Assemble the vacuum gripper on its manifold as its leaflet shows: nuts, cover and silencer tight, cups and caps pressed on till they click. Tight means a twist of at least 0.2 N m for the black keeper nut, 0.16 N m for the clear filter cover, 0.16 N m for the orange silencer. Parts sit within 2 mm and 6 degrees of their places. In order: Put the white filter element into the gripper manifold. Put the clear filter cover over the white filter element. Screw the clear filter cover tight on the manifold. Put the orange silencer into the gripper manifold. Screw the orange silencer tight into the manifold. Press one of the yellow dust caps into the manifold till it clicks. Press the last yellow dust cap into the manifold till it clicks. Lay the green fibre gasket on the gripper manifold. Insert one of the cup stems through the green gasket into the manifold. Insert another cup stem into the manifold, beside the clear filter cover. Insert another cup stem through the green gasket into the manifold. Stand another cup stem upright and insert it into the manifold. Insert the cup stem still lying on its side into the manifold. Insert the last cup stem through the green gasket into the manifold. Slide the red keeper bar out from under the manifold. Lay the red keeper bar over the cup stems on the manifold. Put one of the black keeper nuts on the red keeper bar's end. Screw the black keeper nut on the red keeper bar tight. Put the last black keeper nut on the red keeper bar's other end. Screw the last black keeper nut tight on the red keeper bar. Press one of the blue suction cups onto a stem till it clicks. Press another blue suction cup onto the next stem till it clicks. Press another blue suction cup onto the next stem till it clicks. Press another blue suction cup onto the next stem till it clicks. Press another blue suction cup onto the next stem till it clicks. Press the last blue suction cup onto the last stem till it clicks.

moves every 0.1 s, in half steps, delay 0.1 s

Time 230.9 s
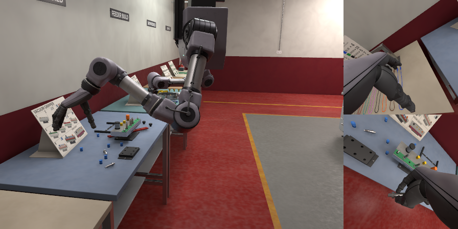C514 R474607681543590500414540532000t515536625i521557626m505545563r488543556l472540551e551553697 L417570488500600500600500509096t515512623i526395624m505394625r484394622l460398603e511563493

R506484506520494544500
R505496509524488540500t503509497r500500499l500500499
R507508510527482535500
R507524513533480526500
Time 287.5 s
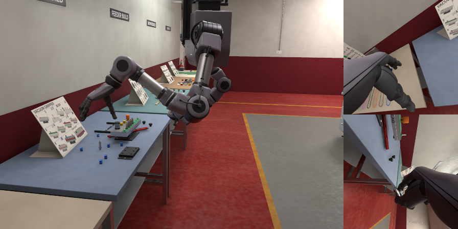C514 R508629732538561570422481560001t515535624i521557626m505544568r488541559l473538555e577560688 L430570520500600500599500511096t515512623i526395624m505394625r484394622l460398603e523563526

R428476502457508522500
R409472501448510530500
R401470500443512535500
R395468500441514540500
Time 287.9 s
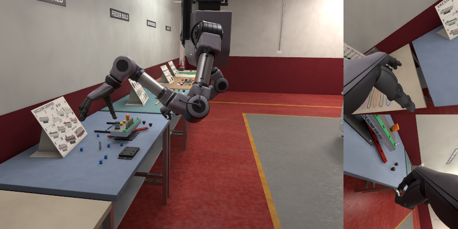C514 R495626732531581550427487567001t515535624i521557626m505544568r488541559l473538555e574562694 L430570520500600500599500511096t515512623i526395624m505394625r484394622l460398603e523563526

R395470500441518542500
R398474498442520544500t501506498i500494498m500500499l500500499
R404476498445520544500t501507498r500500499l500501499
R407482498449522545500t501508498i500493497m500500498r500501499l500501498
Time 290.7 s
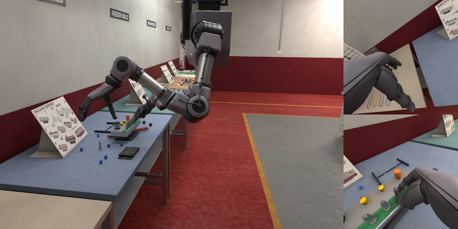C514 R437627727446576464460515590001t515535624i521557626m505544567r488542559l472539554e551564720 L430570520500600500599500511096t515512623i526395624m505394625r484394622l460398603e523563526

hold
hold
Rt499504499
R500498500
hold
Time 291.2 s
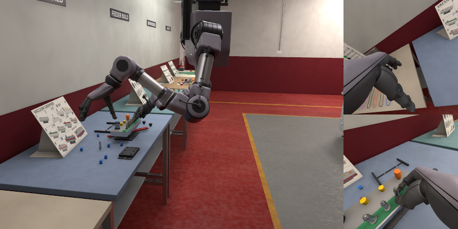C514 R437627727446576464460515591001t515535624i521557626m505544567r488542559l472539554e551564719 L430570520500600500599500511096t515512623i526395624m505394625r484394622l460398603e523563526

R499498501
hold
R499500501
R500504500
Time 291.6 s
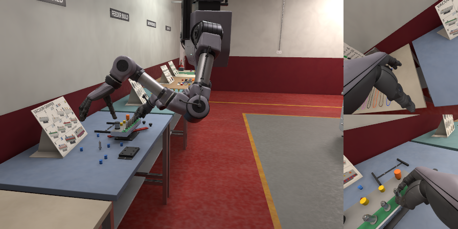C514 R437627727446576464460515591001t514535624i521557626m505544567r488542559l472539554e551564720 L430570520500600500599500511096t515512623i526395624m505394625r484394622l460398603e523563526

R500506500
R500506500
R500506500t502504499m500500501r500499501l500499501
R500506500
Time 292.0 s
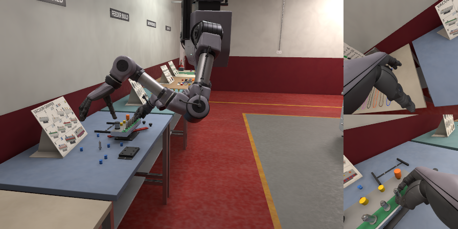C514 R437628727446576464460515590001t514535624i521557626m505544567r488542559l472539554e551565719 L430570520500600500599500511096t515512623i526395624m505394625r484394622l460398603e523563526

R500506500
R500506500
hold
hold
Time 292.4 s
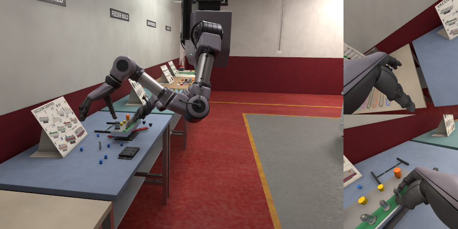C514 R437629727446576464460515590001t514535624i521557626m505544568r488541560l473538555e551565719 L430570520500600500599500511096t515512623i526395624m505394625r484394622l460398603e523563526

hold
hold
hold
hold
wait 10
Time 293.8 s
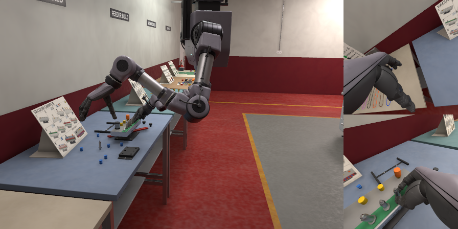C514 R437629727446576464460515591001t514535624i521557626m505544568r488541560l473538555e551565718 L430570520500600500599500511096t515512623i526395624m505394625r484394622l460398603e523563526

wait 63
Rt502503499
R500500503500498500500t501501500i500498500
R500500503500496500500t499500500i500501500
R499500501500494500500t499500500
R500500500500494500500t500499500i500501500
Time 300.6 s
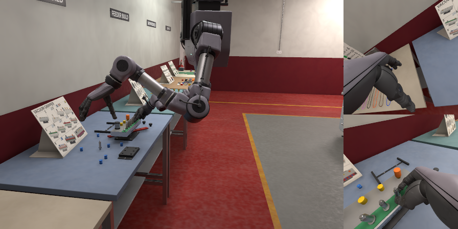C514 R437629727447576463459515590002t515534624i521557626m505544568r488541560l473538555e551565719 L430570520500600500599500511096t515512623i526395624m505394625r484394622l460398603e523563526

R500500500500494500500i500501500
Rt500497500i500503500
R501498501500496500500t500496500i500505500m500500501r500500501l500500501
R504496504t500497500m500500504r500499503l500499503
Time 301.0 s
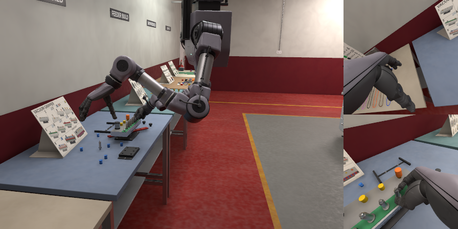C514 R437629727448576461456515588004t514532624i521559626m505544568r488541560l473538555e551564720 L430570520500600500599500511096t515512623i526395624m505394625r484394622l460398603e523563526

R510490507i500503500m500499505r500499504l500499504
R518482513m500500505r500499504
R525474518500498500500m500500503l500500502
R522466512501492499500t500498500i500502500
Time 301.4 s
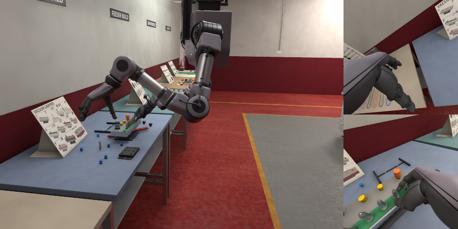C514 R439627729449576460455515588009t514530624i522564626m505543572r489540564l473537558e553561724 L429570519500600500599500511096t515512623i526395624m505394625r484394622l460398603e523563526

R513458499504482496500
R489456471509466492500t501498500r500500501
R467456445513450488500
R444462418516436488500
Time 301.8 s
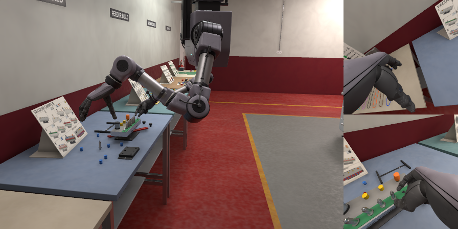C514 R442620728456579457444514582012t514528624i522565626m505544574r489540566l473537559e555554733 L430570520500600500599500511096t515512623i526395624m505394625r484394622l460398603e523563526

R434474402522430488500
R429486391524426491500
R426494385526424492500
R425500384527422496500
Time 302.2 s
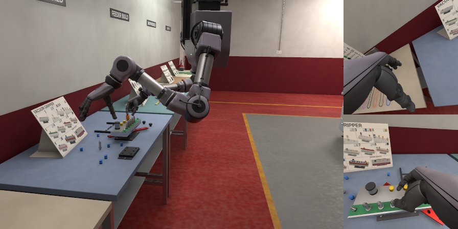C514 R430614709485588455414511550012t515527624i522565626m505544574r489540566l473537559e541564726 L430570520500600500599500511096t515512623i526395624m505394625r484394622l460398603e523564526

R428508384527422499500
R431518384527424502500
R434524384525424506500
R435530385524426510500
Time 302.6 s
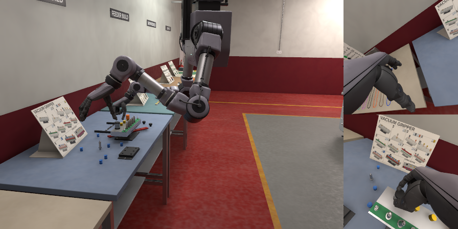C514 R416616686507595470400507499012t515527624i522565626m505544574r489540566l473538559e518575700 L430570520500600500599500511096t515512623i526395624m505394625r484394622l460398603e523564526

R438534388524428513500
R439536390522428518500
R445536395518432519500
R453536413514442517500
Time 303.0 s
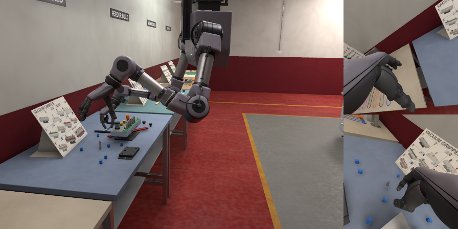C514 R403623663509599490414503450012t515527624i522566626m505544574r489540566l473538559e499573678 L430570520500600500599500511096t515512623i526395624m505394625r484394622l460398603e523564526

R463534433510456513500
R478528460505474509500
R491520481503486506500
R499510496
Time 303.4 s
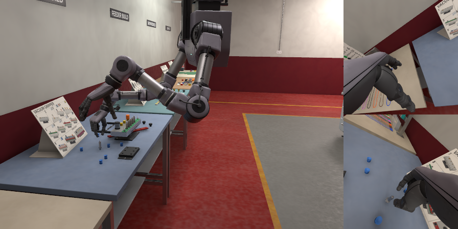C514 R395630648502600500434501425012t515527624i522566626m505544574r489540566l473538559e487567669 L429570520500600500599500511096t515512623i526395624m505394625r484394622l460398603e523564526

hold
hold
R500508500
R500518503
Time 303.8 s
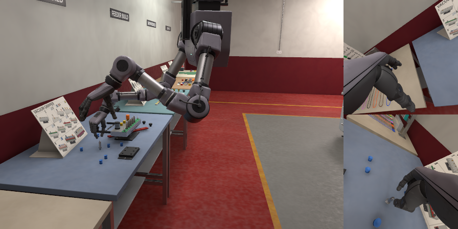C514 R394631648500600500436500423012t515527624i522565626m505544574r489540566l473538559e486567669 L430570520500600500599500511096t515512623i526395624m505394625r484394622l460398603e523563526

R498530504
R498540504
R499544501
R500544500t500502500i500497500
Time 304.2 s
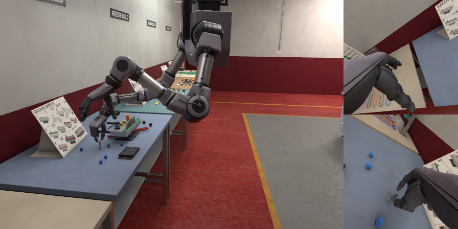C514 R394637648500600500436500423012t515527624i522565626m505544574r489540566l473538559e484566669 L430570520500600500599500511096t515512623i526395624m505394625r484394622l460398603e523563526

R501534501t500506500i500493500
R500524500
R500512500t500505500i500493500
Rt500505500i500493500
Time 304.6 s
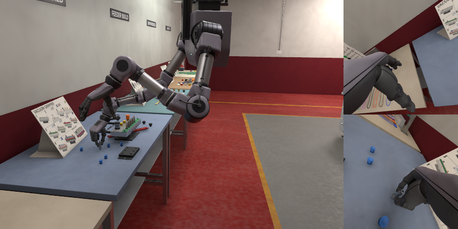C514 R394645648500600500436500423004t515532625i522559626m505544574r489540566l473538559e481564670 L430570520500600500599500511096t515512623i526395624m505394625r484394622l460398603e523563526

Rt500504500i500493499
Rt500502499i500496498
Rt501507498i500492497m500500499r500501498l500500499
Rt501510496i499491496m500500497r500500497l500500497
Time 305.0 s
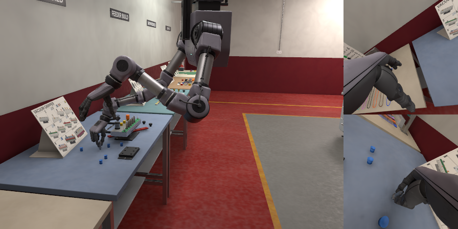C514 R394645648500600500436500423002t515533625i521556626m505544574r489540566l473538559e481564670 L430570520500600500599500511096t515512623i526395624m505394625r484394622l460398603e523563526

hold
R500492503t502510497i499490496m500500497r500500497
R501484510500504500500m500500497r500500497l500500498
R505472531500508500500t503509498m500500497l500500498
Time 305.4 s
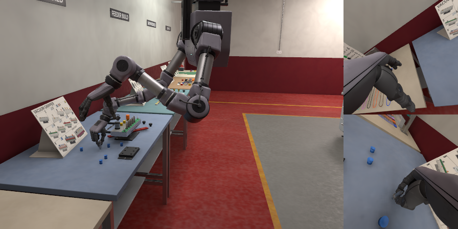C514 R394644649500600500436500423000t514535624i521555626m505544570r489540562l473537556e481564670 L430570520500600500599500511096t515512623i526395624m505394625r484394622l460398603e523563526

R507462551500512500500m500500497r500500497l500500498
R511452575500518500500m500500497l500501498
R513450589500524500500
R516448601500526500500m500500497r500501497l500501498
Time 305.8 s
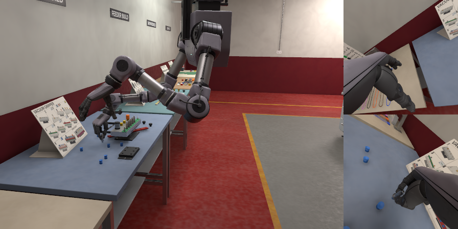C514 R396637658500600500430500429000t514535624i521555626m505544567r489540559l473538554e489569675 L430570520500600500599500511096t515512623i526395624m505394625r484394622l460398603e523563526

R516448601500526500500
R516446606500526500500
R517448605500526500500m500501498r500501499l500501499
R519452604500526500500
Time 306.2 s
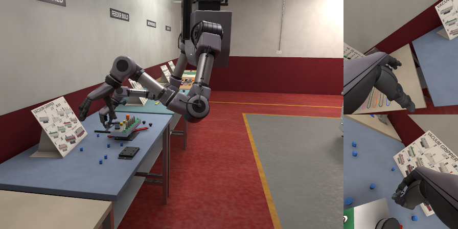C514 R399626679500600500418500443000t514535624i521555626m505544564r488541557l473539552e498572689 L430570520500600500599500511096t515512623i526395624m505394625r484394622l460398603e523563526

R522454604499528499500
R529466605499526499500
R536478601500526500500
R550492599500526500500
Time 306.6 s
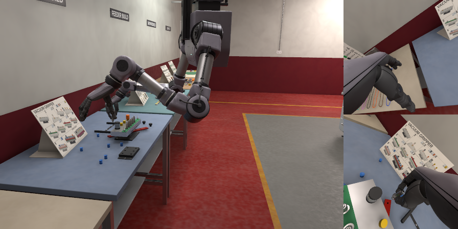C514 R405616703500600500408500462001t514535624i521555626m505545563r488542556l472540551e506571707 L429570520500600500599500511096t515512623i526395624m505394625r484394622l460398603e523563526

R561502593500526500500
R573508588500526500500
R583510581500526500500
R587514574500526500500
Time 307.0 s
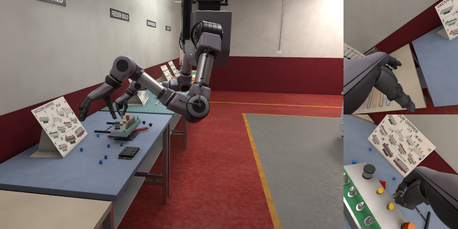C514 R418616722500600500402500480001t514535624i521555626m505545563r488542556l472540551e520565725 L430570520500600500599500511096t515512623i526395624m505394625r484394622l460398603e523563526

R586516567500526500500
R571518554500522500500
R556520541500516500500
R535520525500510500500
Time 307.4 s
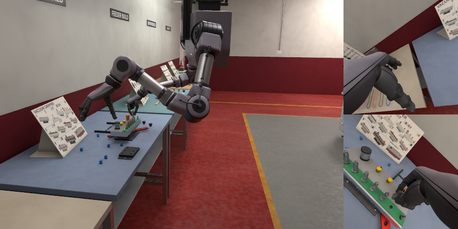C514 R433619733500600500400500495001t514535624i521555626m505545563r488542556l472540551e537553740 L430570520500600500599500511096t515512623i526395624m505394625r484394622l460398603e523563526

R517516512t504509498r500501500l500501499
R504510504
hold
hold
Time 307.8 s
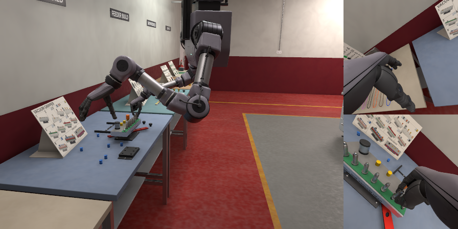C514 R438623737500600500400500500001t515534625i521555626m505545563r488543556l472540551e540551742 L430570520500600500599500511096t515512623i526395624m505394625r484394622l460398603e523563526

hold
hold
R499502501
R499506501
R499508501
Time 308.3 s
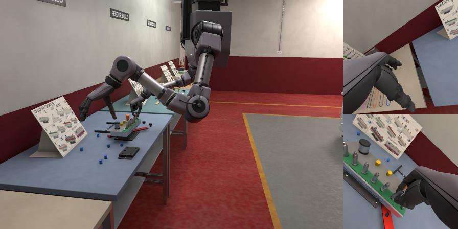C514 R437623737500600500400500500001t516534625i521555626m505545563r488543556l472540551e540551742 L430570520500600500599500511096t515512623i526395624m505394625r484394622l460398603e523563526

R500508500
R500510500
R500510500
R500510500
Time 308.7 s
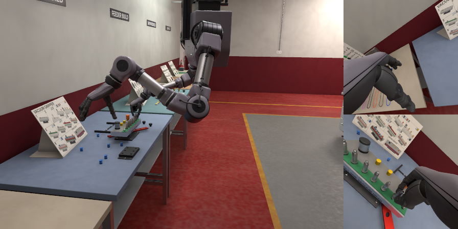C514 R437624737500600500400500500001t516534625i521555626m505545563r488543556l472540551e540553740 L430570520500600500599500511096t515512623i526395624m505394625r484394622l460398603e523563526

R500508500t501510497i499491497
R500508500
R500508500
R500506500
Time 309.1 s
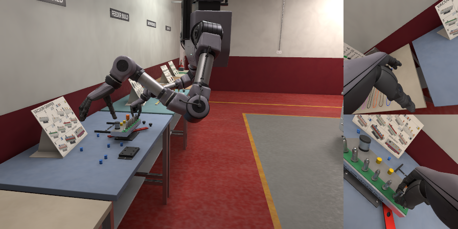C514 R437626737500600500400500500001t515535625i521556626m505545563r488543556l472540551e540554739 L430570520500600500599500511096t515512623i526395624m505394625r484394622l460398603e523563526

hold
hold
hold
hold
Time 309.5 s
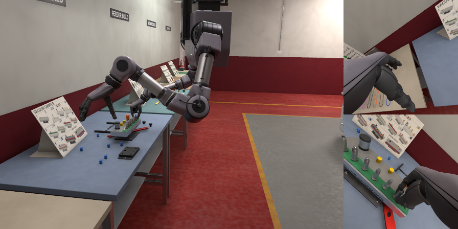C514 R437627737500600500400500500001t515535624i521556626m505545563r488543556l472540551e540555738 L430570520500600500599500511096t515512623i526395624m505394625r484394622l460398603e523563526

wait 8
Rt503510497
hold
hold
hold
hold
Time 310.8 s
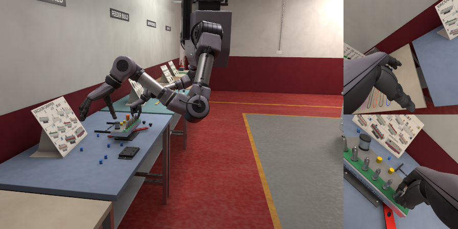C514 R437627737500600500400500500001t515535624i521556626m505545563r488543556l472540551e540555738 L430570520500600500599500511096t515512623i526395624m505394625r484394622l460398603e523563526

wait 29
R500500500500498500500t502507498i499493497
R500500500500496500500t501502499i500498499
R500500500500496500500t500499500i500501500
R500500500500496500500
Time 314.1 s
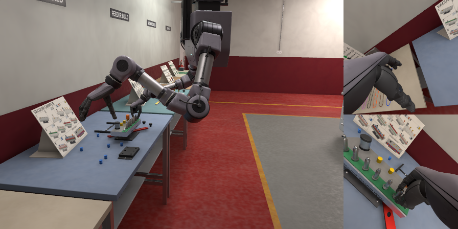C514 R437627737500600500400500498001t515535624i521557626m505545563r488543556l472540551e540554738 L430570520500600500599500511096t515512623i526395624m505394625r484394622l460398603e523563526

R500500500500496500500t500499500i500501500
R500500500500494500500t500499500i500501500
Rt500497500i500503500
R499498501500496500500t500495500i500507500m500499504r500499503l500499503
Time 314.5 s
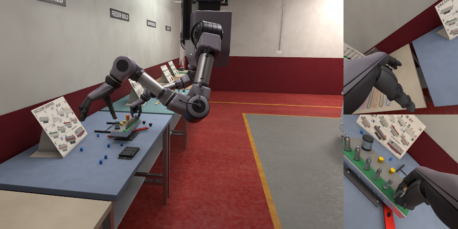C514 R437627737499600500400499495004t515533624i521558626m505545563r488543556l472540551e539554739 L430570520500600500599500511096t515512623i526395624m505394625r484394622l460398603e523563526

R500494500t500496500i500505500m500498507r500499505l500499504
R500486500t500499500m500499509r500499505l500499504
R500474500r500499505l500499505
R500466500i500500499m500501504r500499505
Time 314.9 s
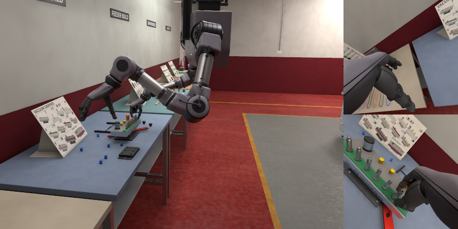C514 R437626737499600500400499493010t515529624i522564626m505543569r488542560l472539554e539552741 L430570520500600500599500511096t515512623i526395624m505394625r484394622l460398603e523563526

R500462500t500496500i500504499m500500502r500499504l500499504
R500468500t500493500i501507500m500500502l500499502
R500476500t500490500i501510500
R500488500t500489500i501511500
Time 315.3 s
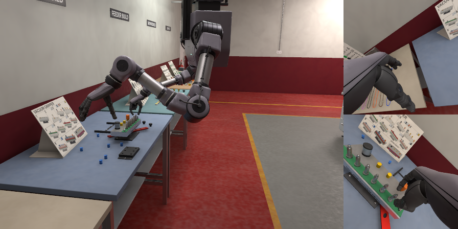C514 R437619737499600500400499493014t515526625i522567625m505543573r489540565l473538559e539546746 L430570520500600500599500511096t515512623i526395624m505394625r484394622l460398603e523563526

R500494500t500488500i501511500
Rt500489500i501510500
R500500500
hold
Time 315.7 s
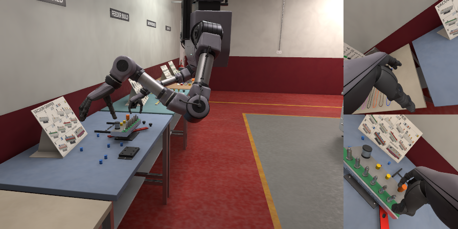C514 R437617737499600500400499493034t515513625i524580626m505544574r489540566l473538559e539544748 L430570520500600500599500511096t515512623i526395624m505394625r484394622l460398603e523563526

hold
Ri500502500m500500501
Rt500495500i501507501m500501511r500499505l500499502
Rt500487500i501511501m500512532r500502527l501497515
Rt500482499i502517499m500541547r499529551l499510539
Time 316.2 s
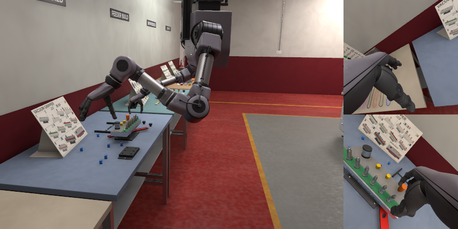C514 R437617737499600500400499493041t515508625i524586626m505543577r489540567l473538559e539545748 L430570520500600500599500511096t515512623i526395624m505394625r484394622l460398603e523563526

Rt500483498i502515498m500554539r496557550l492543547
Rm500545518r495558529l487564528
Rm500528503r497534507l489551507
Rm500513499r498517498l495525495
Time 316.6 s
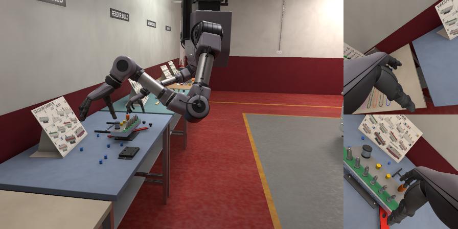C514 R437617737499600500400499493090t515490623i526603625m505587625r486578622l469560607e539545748 L430570520500600500599500511096t515512623i526395624m505394625r484394622l460398603e523563526

Rr499509498l498507497
Rt500505502i500496501m500500499r500504498
R501500510501504499500t500509502i499493501m500495500r500496499l500499501
R502500526501514499500t500512501i499490501m500491500r501492500l501496502
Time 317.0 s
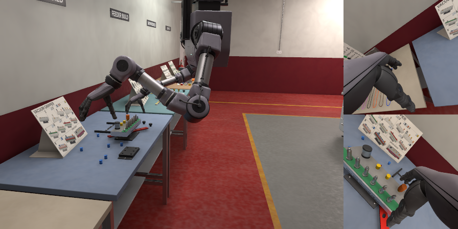C514 R437617737499600500400499493096t515488623i526604625m505605625r484605622l461599605e539545748 L430570520500600500599500511096t515512623i526395624m505394625r484394622l460398603e523563526

R504500551500528500500t500511500i499490500m500490500r501490500l501494503
R507502574500544500500t501509500i499490500m500489500r501490500l501494503
R515516577500556500500i499490500m500489500r501489500l501493503
R525532564501564499500t500502498i499490500m500489500r501489500l502492502
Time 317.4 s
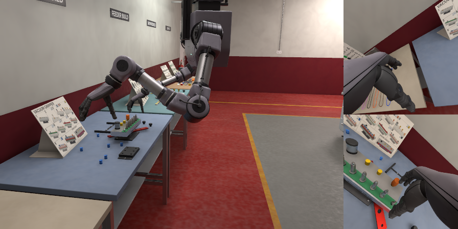C514 R438617746500600500401500512075t515503626i525591626m505594625r485593622l462594607e539541750 L430570520500600500599500511096t515512623i526395624m505394625r484394622l460398603e523563526

R542556529501566499500t500505500i499489500m500489501r501489500l502491501
R552576500503568500500t500508500i499489500m500489500r501489500l502490500
R554584479503560500500t500510500i500495500m500490500r500495500l502490500
R546578473503548500500t500510500i500495500m500495500r500495500l501495500
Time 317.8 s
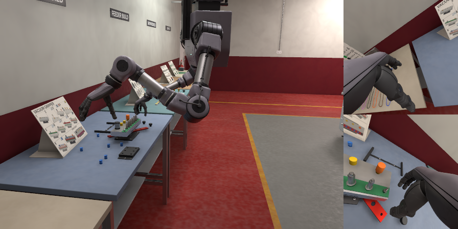C514 R446627755501600500416501555056t515508625i523578626m505580626r486580622l465582609e544551741 L430570520500600500599500511096t515512623i526395624m505394625r484394622l460398603e523563526

R529558481500532500500t499500500i500498500m500499500r500496500l501495500
R516536488500518500500t500503500i500495500m500498500
R507516496t500501500i500499500r500499500l500499500
R504508499t500505500m500498500l500499500
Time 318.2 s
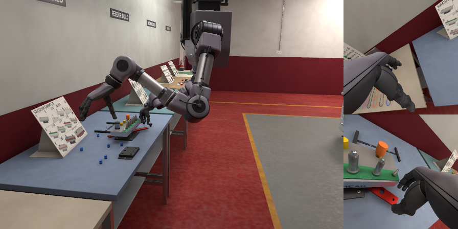C514 R452639751501600500432500573045t515514625i523574626m505575625r487575622l466575609e545562726 L430570519500600500599500511096t515512623i526395624m505394625r484394622l460398603e523563526

R500502500t500502500
Rt500506499i500498499m500499499
Rt500503500i500500499m500501500r500499500
Ri500501500
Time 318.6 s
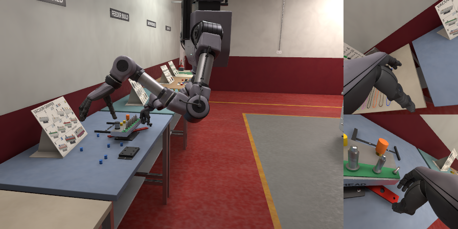C514 R453640750501600501433500575040t515518624i523573625m505573625r487574622l466574609e545563726 L430570520500600500599500511096t515512623i526395624m505394625r484394622l460398603e523563526

R500502500m500501500
R500506500
R500514500
R499522501
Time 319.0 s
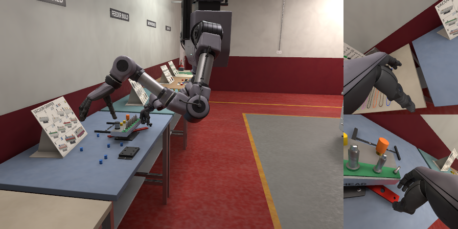C514 R453641750501600501433500575038t515520625i523574625m505574625r487573622l466574609e545563725 L430570520500600500599500511096t515512623i526395624m505394625r484394622l460398603e523563526

R499530501499500501500
R500532500
R500530500
R500522500
